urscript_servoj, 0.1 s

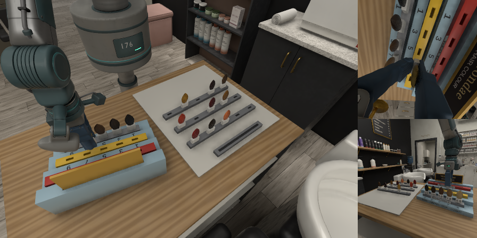R joints 32 57 80 0 43 72, 582 -340 112, 0 1 -100, 97 -23 -1, 11. Torso joints 382. Base. Camera 953 -311 551, -52 40 -76, 59 80 2
servoj([0.5534, 1.0031, 1.3993, 0.0059, 0.7418, 1.2496])
rq_move(224)
set_torso([0.382])
set_base([0.000, 0.000, 0.0000])

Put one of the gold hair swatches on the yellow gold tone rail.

servoj([0.6204, 1.0390, 1.3293, 0.0014, 0.7661, 1.1988])
rq_move(232)
